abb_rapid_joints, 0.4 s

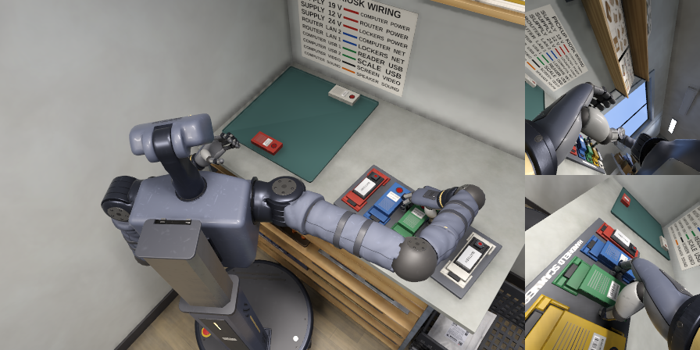R joints 77 123 -101 90 137 -70 -99, 191 -609 46, 0 0 -100, 66 75 0, 69, tips 15 5 124, 24 88 126, 7 89 125, -10 42 59, -22 41 53. L joints -6 12 -22 137 110 -45 19, 269 -23 282, -52 -77 38, -85 41 -34, 52, tips 15 -14 124, 21 -80 125, 4 -80 125, -12 -81 122, -27 -83 109. Torso joints 618. Base. Camera -436 -341 1154, 57 18 -80, 10 -98 -15
T_ROB_R: MoveAbsJ [76.9,123.1,-100.7,89.6,137.5,-69.8,-99.2], vmax, fine, tool0;
T_ROB_R: g_MoveTo 69.2;
T_ROB_R: Set_thumb [14.5,4.7,124.1];
T_ROB_R: Set_index [24.0,88.5,125.6];
T_ROB_R: Set_middle [6.9,89.4,125.1];
T_ROB_R: Set_ring [-9.8,41.5,59.2];
T_ROB_R: Set_little [-21.7,40.9,53.2];
T_ROB_L: MoveAbsJ [-6.5,12.2,-21.7,136.9,110.4,-45.0,18.8], vmax, fine, tool0;
T_ROB_L: g_MoveTo 51.9;
T_ROB_L: Set_thumb [15.1,-13.5,124.1];
T_ROB_L: Set_index [21.0,-80.5,125.4];
T_ROB_L: Set_middle [4.0,-80.3,125.1];
T_ROB_L: Set_ring [-12.5,-80.8,121.6];
T_ROB_L: Set_little [-27.4,-82.7,109.1];
Set_torso [618.3];
Set_base [0.0,0.0,0.0];

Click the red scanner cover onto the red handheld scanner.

T_ROB_R: MoveAbsJ [76.9,122.9,-100.7,89.5,137.5,-69.8,-99.1], vmax, fine, tool0;
T_ROB_R: g_MoveTo 65.0;
T_ROB_R: Set_thumb [14.5,6.3,124.1];
T_ROB_R: Set_index [24.0,86.6,125.0];
T_ROB_R: Set_middle [6.9,87.3,125.2];
T_ROB_R: Set_ring [-9.8,40.6,65.1];
T_ROB_R: Set_little [-20.6,39.5,59.9];
T_ROB_L: MoveAbsJ [-6.5,12.2,-21.7,136.8,110.5,-45.0,18.7], vmax, fine, tool0;
T_ROB_L: Set_thumb [15.2,-12.8,124.0];
T_ROB_L: Set_index [21.0,-80.4,125.0];
T_ROB_L: Set_middle [4.0,-80.2,124.8];
T_ROB_L: Set_ring [-12.5,-80.5,121.6];
T_ROB_L: Set_little [-28.0,-83.5,109.7];
